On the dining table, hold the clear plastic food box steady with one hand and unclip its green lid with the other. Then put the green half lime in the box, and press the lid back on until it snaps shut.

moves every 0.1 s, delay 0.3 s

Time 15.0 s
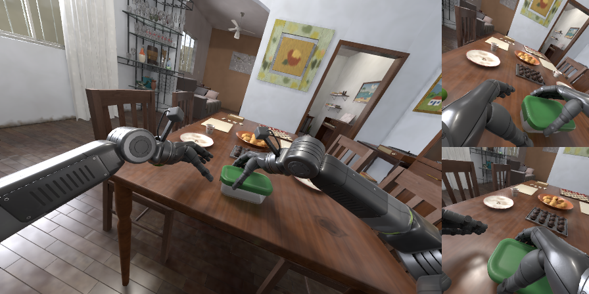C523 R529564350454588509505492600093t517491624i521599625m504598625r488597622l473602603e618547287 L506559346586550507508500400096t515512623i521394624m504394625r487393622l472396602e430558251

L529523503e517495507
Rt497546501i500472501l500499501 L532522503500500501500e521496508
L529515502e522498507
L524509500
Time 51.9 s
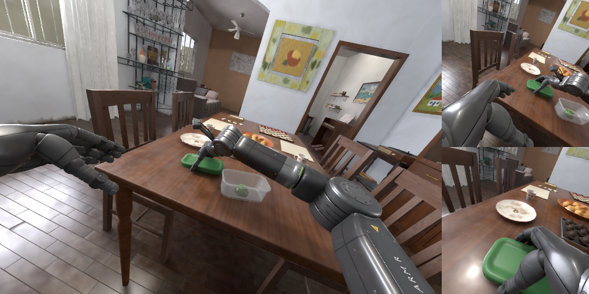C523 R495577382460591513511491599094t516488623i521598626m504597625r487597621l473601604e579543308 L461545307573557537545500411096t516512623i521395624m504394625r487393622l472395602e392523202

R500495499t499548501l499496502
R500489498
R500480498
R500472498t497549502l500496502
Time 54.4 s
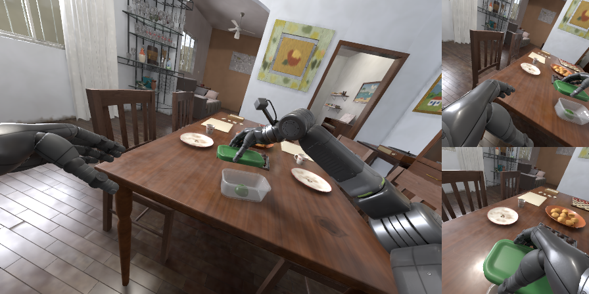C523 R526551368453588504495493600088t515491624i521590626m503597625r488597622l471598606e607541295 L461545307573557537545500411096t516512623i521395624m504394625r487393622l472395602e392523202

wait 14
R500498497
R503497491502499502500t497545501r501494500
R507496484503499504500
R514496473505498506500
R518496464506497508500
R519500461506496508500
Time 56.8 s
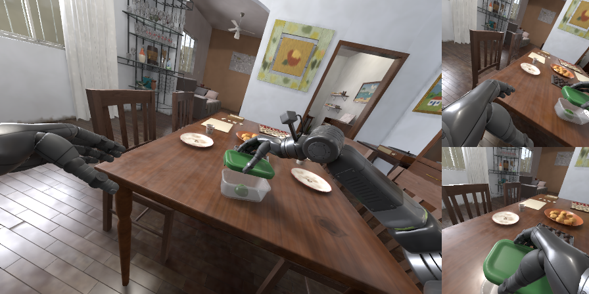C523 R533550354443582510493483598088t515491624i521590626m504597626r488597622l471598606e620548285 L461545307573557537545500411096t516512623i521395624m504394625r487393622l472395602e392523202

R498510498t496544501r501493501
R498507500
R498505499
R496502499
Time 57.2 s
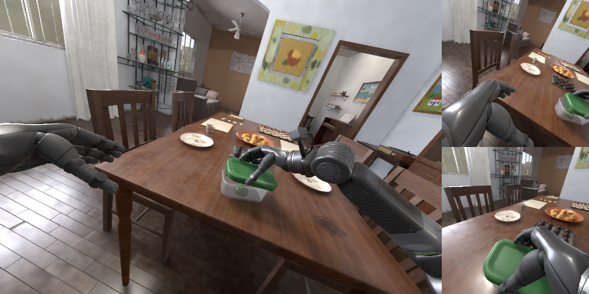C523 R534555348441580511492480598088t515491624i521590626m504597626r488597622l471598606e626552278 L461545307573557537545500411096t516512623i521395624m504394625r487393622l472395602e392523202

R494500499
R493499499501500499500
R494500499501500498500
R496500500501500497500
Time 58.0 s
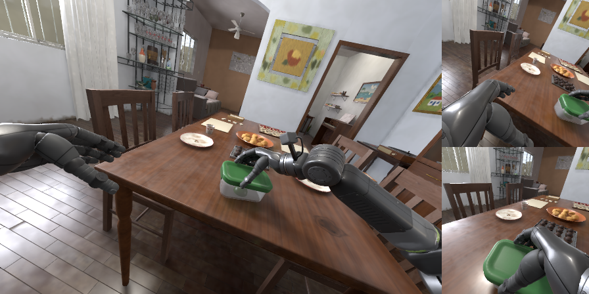C523 R531558349443582512492480598088t515490624i521590626m504597626r488597622l471597606e625551279 L461545307573557537545500411096t516512623i521395624m504394625r487393622l472395602e392523202

R498503503494500496500e493493509
R498505502493500496500
R498506501494500496500
R499506501495500496500t497544502i499482500m502483499r501494500
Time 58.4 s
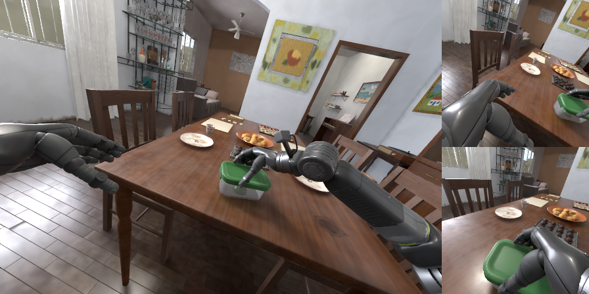C523 R531559351446584509491483598088t515490624i521590626m504597626r488597622l471597606e623551282 L461545307573557537545500411096t516512623i521395624m504394625r487393622l472395602e392523202

R499505500496500497500
hold
R499504499
hold
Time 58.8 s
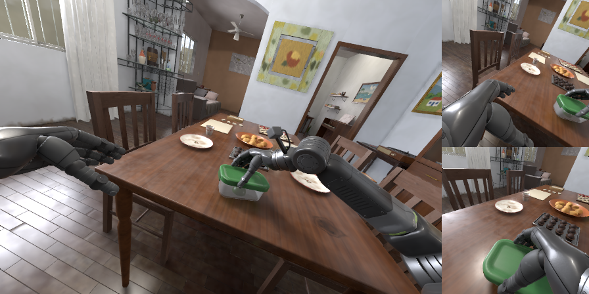C523 R530562352450586501490493599088t516490624i521590626m504597626r488597622l471597606e620549285 L461546308573557537545500411096t516512623i521395624m504394625r487393622l472395602e391524203

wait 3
Rt494543502i499481499r501493501l501497501
hold
hold
Rm502483499r501494500l500496502
hold
hold
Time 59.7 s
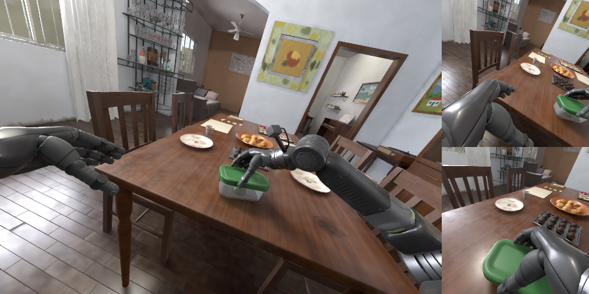C523 R530562352450587500490494599089t516489624i521589626m504596626r488596622l472596607e619549286 L461546308573557537545500411096t516512623i521395624m504394625r487393622l472395602e391524203

Rt494544502l499498501
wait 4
R499503498
R500499498504501502500
R501495497507500504500
R501493495509499505500
R501493494509498504500
R500494494507497502500
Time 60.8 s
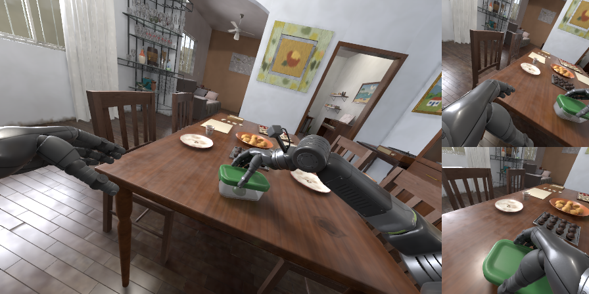C523 R531561352448586502491492599088t515490624i521589626m504596626r488596622l471597606e620549285 L461546308573557537545500411096t516512623i521395624m504394625r487393622l472395602e392524203

R500496495504497501500
hold
R500499498501499500500
Rt498543502l500497501
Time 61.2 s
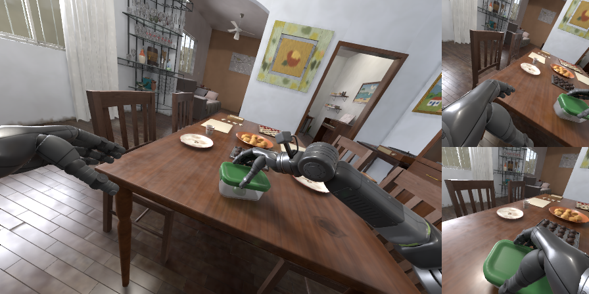C523 R531559350445583509488481597088t513490623i521589626m504597626r488597622l471597606e623551281 L461545307573557537545500411096t516512623i521395624m504394625r487393622l472395602e391524203

hold
hold
Rt499543502l499496502
hold
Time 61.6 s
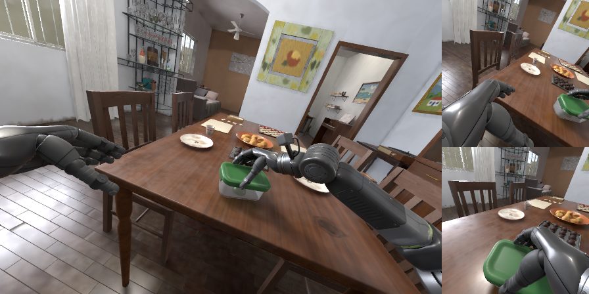C523 R531559350444583509487480597088t513490623i521589626m504596626r488597622l472597606e624551281 L461545307573557537545500411096t516512623i521395624m504394625r487393622l472395602e392524203

Rt500543502
hold
Rr500493501l499497501
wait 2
Rt500543502r501494500l499496502
hold
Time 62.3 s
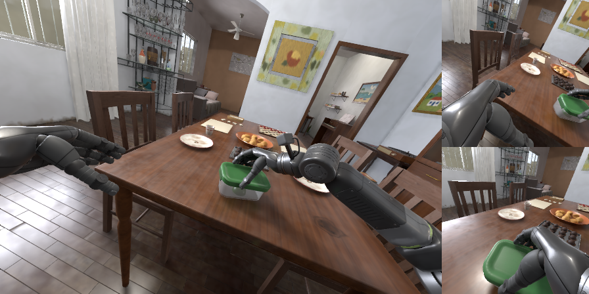C523 R531559350444583509487480597088t514490624i521589626m504596626r488596622l472597606e624551281 L461546307573557537545500411096t516512623i521395624m504394625r487393622l472395602e391524203

hold
Rl499498501
hold
hold
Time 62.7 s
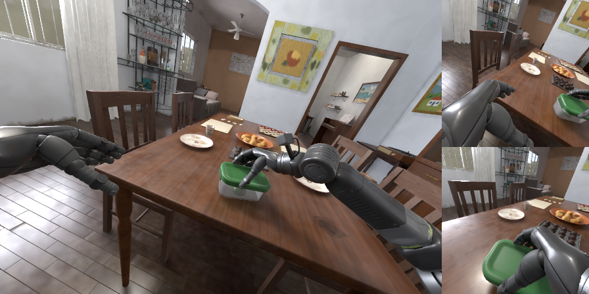C523 R531559350444583509487480597088t516489624i521589626m504596626r488596622l471595607e624551281 L461546307573557537545500411096t516512623i521395624m504394625r487393622l472395602e391524203

Rt497543502
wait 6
R498498498500499499500
R496498498501499498500t496542502l500498501
R495499498502500497500
R496501498501500496500
R497503499500500495500
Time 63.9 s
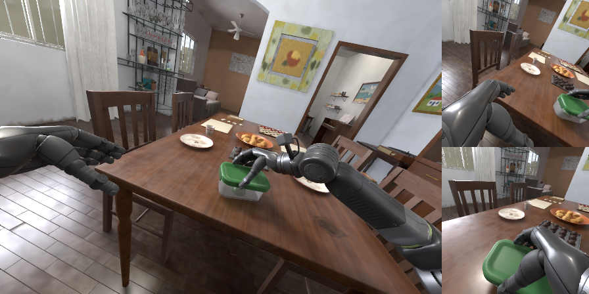C523 R530559350445583509486480597088t516490624i521589626m504596626r488596622l471596607e624551281 L461546307573557537545500411096t516512623i521395624m504394625r487393622l472395602e391524203

R498503500500501495500
R499501501501502497500
R499500502500503499500
R500501503500504500500
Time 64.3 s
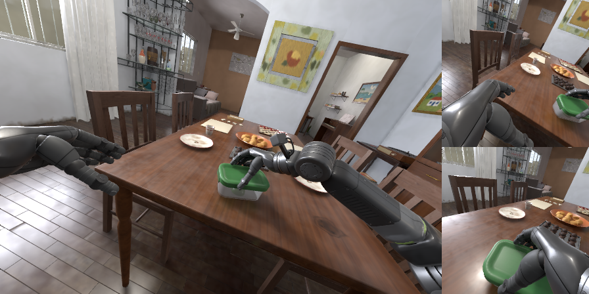C523 R529560350449585510485480597088t515490624i521589626m504596626r488596622l472597606e622551283 L461546307573557537545500411096t516512623i521395624m504394625r487393622l472395602e391524203

R500500504500504500500
R500500502499503499500
R499501501498502499500
R499501501496501499500
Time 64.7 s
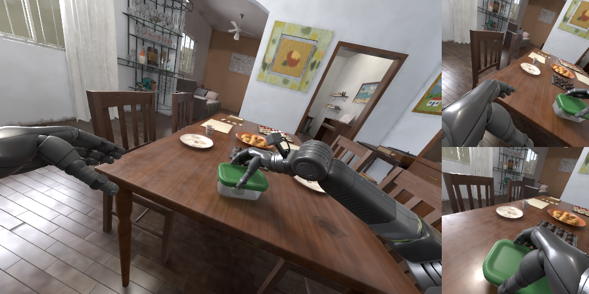C523 R529561351451586512489480597088t515490624i521589626m504596626r488596622l471596607e621550284 L461546307573557537545500411096t516512623i521395624m504394625r487393622l472395602e392524203

R500502501495500499500
R499504501494500499500
R499504501494500499500
R499504500495500498500
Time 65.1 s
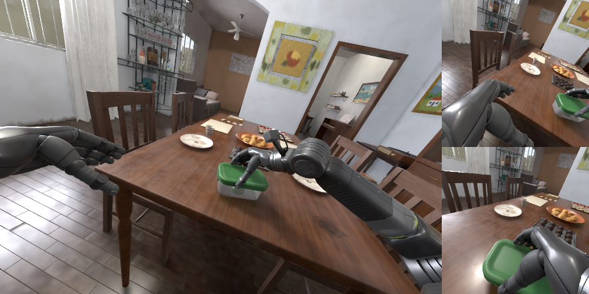C523 R529561352451587509491484598088t515490624i521589626m504596626r488596622l471596607e620550285 L461546308573557537545500411096t516512623i521395624m504394625r487393622l472395602e392524203

R500504499496500498500
hold
R499505498
hold
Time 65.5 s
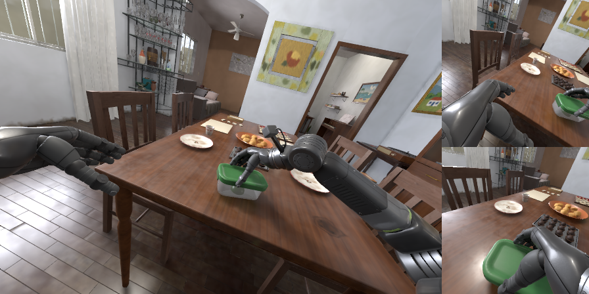C523 R529562353452588504491491599088t515490624i521590626m505596626r488596622l471596607e618549287 L461546308573557537545500411096t516512623i521395624m504394625r487393622l472395602e392524203

hold
Rt498542502r501493501l499498501
hold
hold
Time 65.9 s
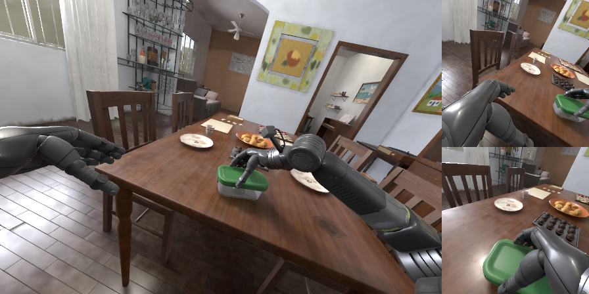C523 R529563353453588502491492599088t515490624i521589626m505596626r488596622l472597606e618549287 L461546307573557537545500411096t516512623i521395624m504394625r487393622l472395602e392524203

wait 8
Rt499542503i498482500r501494501
hold
hold
R500501499
R500504499
R500506499
R499508499
R499508499
hold
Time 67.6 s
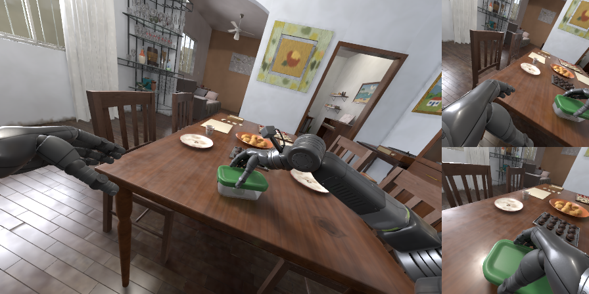C523 R529563353453588502491492599088t516490624i521589626m505597626r488596622l472597606e618549287 L461546307573557537545500411096t516512623i521395624m504394625r487393622l472395602e392524203

R499504499
R499500499e500496502
R499496499
R499492498
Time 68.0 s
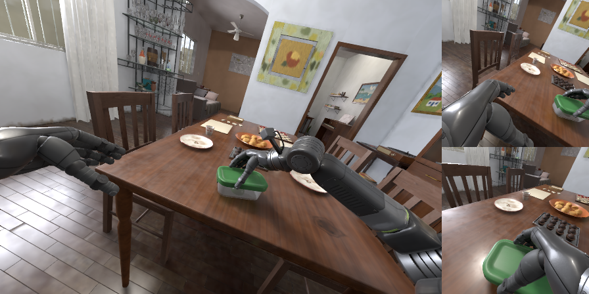C523 R529564353452588503491492599089t516490624i521589626m505597626r488596622l472597606e618550288 L461546308573557537545500411096t516512623i521395624m504394625r487393622l472395602e391524203

R499491498
R500491498
hold
hold
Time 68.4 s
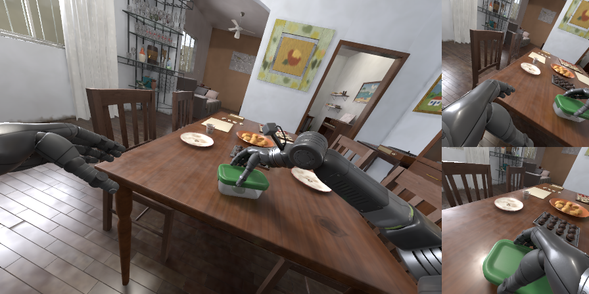C523 R529561352453588502491493599088t516490624i521589626m504597626r488596622l471597606e618547286 L462545307573557537545500411096t516512623i521395624m504394625r487393622l472395602e392523202

Rt498541502m501483499r500495500
hold
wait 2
Rr501493501
hold
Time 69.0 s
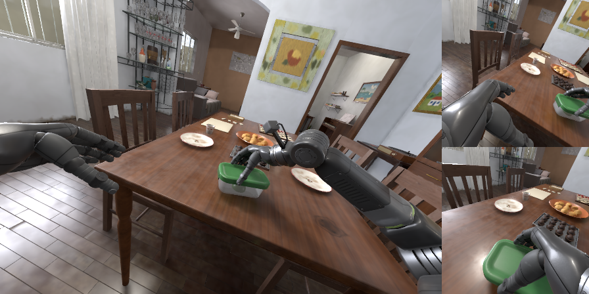C523 R529560352453588502491493599088t516490624i520590626m504597626r488596622l471597606e618547287 L461545307573557537545500411096t516512623i521395624m504394625r487393622l472395602e392523202

hold
hold
Rt497541502r501495500
hold
hold
hold
Rr501493501
hold
hold
hold
Rr501494500
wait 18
R500501499
R500503499
R500504499
Rt498531504i500486500m502487500r500495501
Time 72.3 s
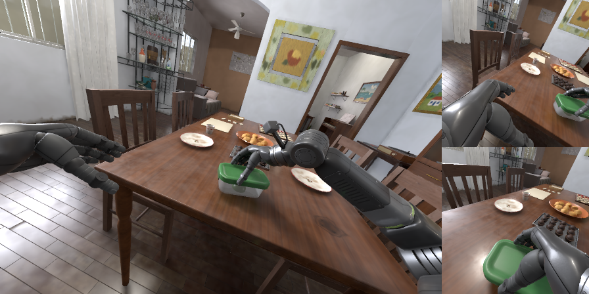C523 R529560352453588502491493599088t515490624i520590626m504597626r488596622l471597606e618547287 L461545307573557537545500411096t516512623i521395624m504394625r487393622l472395602e392523202

R499499498t499510502i500495500m501495500r500498500l500499500
Rt500499500i500501500m500501500r500501500l500501500
Rt500499499i500502500r500502500
Rt500499499i500503500m500502500r500503500l499503499
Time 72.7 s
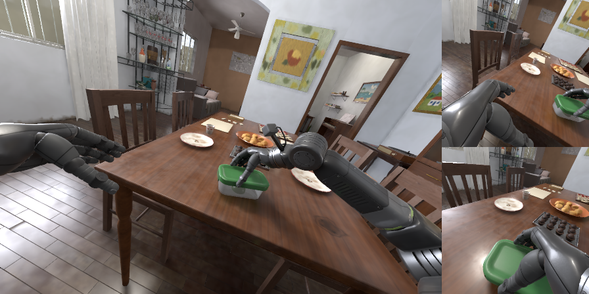C523 R530562352453588502491493599088t515490624i520590626m504597626r488597622l471597606e618547286 L461545307573557537545500411096t516512623i521395624m504394625r487393622l472395602e392523202

R500499499t500499499i500504500m500502500r500503500
Rt499494496i500509500m500508499r500507500l500505497
Rt500493496i500517497m500510498r500510498l500510494
Ri500518495l500510494
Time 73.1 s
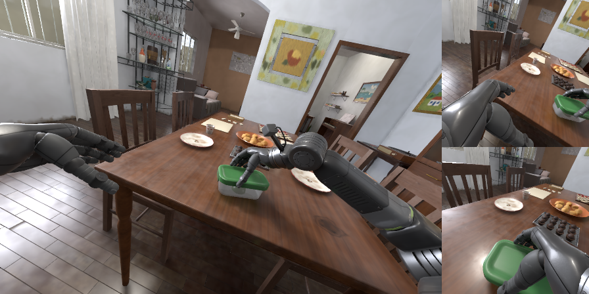C523 R529562352453588502491493599092t516488623i521590626m504599626r488599622l471598606e618547286 L461545307573557537545500411096t516512623i521395624m504394625r487393622l472395602e392523202

Rt500498500i500509497
R500497498t500497499i500506496m500505497r500506497l501504497
R502490499t497496498i500505497m500507496r500507496l501504497
R505482499500500501500t500498498l500504497
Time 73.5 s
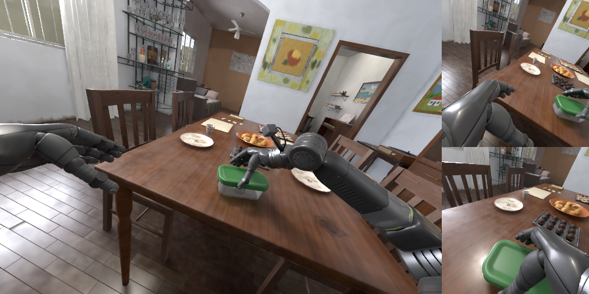C523 R529562352453588502491493599096t515481619i521607624m504608625r487608621l471606601e619547286 L461545307573557537545500411096t516512623i521395624m504394625r487393622l472395602e392523202

R510471499500501502500t501500500i500503498
R516463499499503504500l500503498
R521459500498506508500
R524462500497508512500l500501499
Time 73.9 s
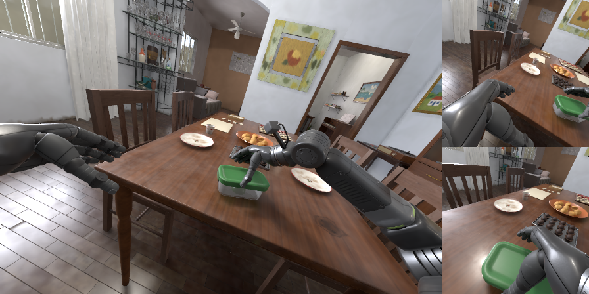C523 R530559352452588502491493599096t514477617i521614620m504615621r487615617l472610598e618547286 L461545307573557537545500411096t516512623i521395624m504394625r487393622l472395602e392523202

R523467500496509513500
R521471500496508512500t499500500
R515478500497506508500
R510485499499504506500
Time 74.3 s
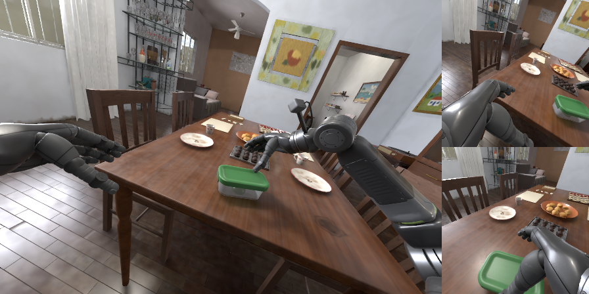C523 R537546352446584503497494600096t516479618i521615619m504616620r487616617l472613596e620546284 L461545307573557537545500411096t516512623i521395624m504394625r487393622l472395602e392523202

R505492499
R501496498500501501500
hold
hold
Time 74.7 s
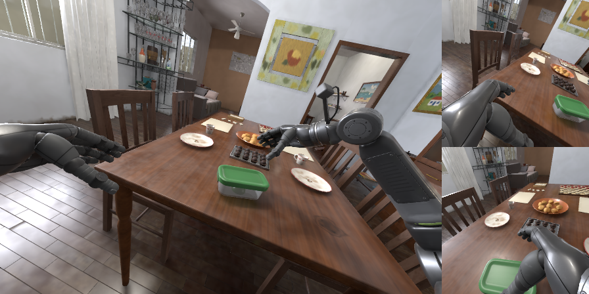C523 R544536353434575506508500600096t515478618i521615619m504616620r487616617l472613596e622546282 L461545307573557537545500411096t516512623i521395624m504394625r487393622l472395602e392523202

R500498499
hold
hold
hold
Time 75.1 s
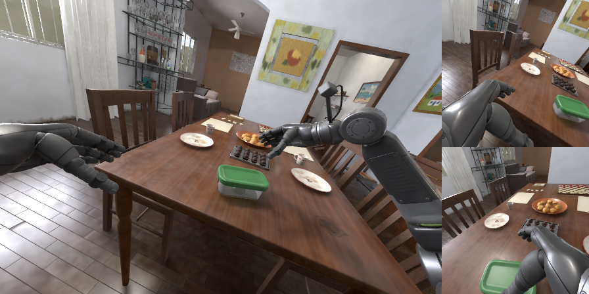C523 R544535353433574506509500600096t515478618i521615619m504616620r487616617l472613596e622546282 L461545307573557537545500411096t516512623i521395624m504394625r487393622l472395602e392523202

hold
hold
hold
hold
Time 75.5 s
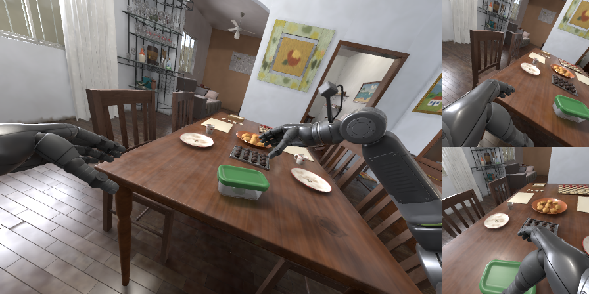C523 R545535353433574506509500600096t515478618i521615619m504616620r487616617l472613596e622546282 L461545307573557537545500411096t516512623i521395624m504394625r487393622l472395602e392523202

hold
hold
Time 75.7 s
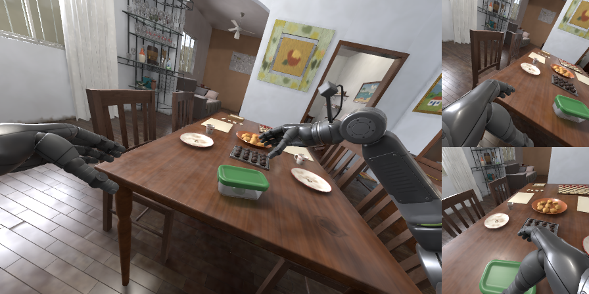C523 R545535353433574506509500600096t515478618i521615619m504616620r487616617l472613596e622546282 L461545307573557537545500411096t516512623i521395624m504394625r487393622l472395602e392523202

hold
hold
hold
hold
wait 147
done
